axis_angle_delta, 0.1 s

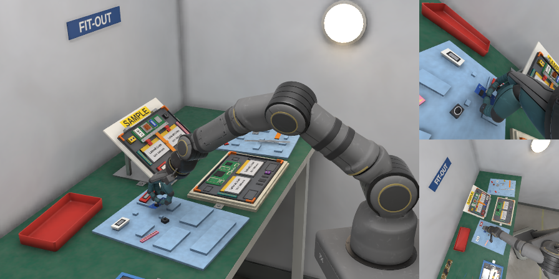R 521 -326 34, 4 5 -100, 66 -75 -1, 0, tips 15 31 90, 16 47 91, 5 38 53. Base. Camera 559 901 764, -13 -90 -41, -99 15 -3

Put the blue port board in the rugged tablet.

position: -6.4 -2.1 0.9; rotation: 0.01 -0.14 0.99 3.5; thumb: 0.1 0.5 -0.2; index: 0.0 -0.4 -0.2; middle: 0.0 0.0 0.0
base: 0.0 0.0 0.0
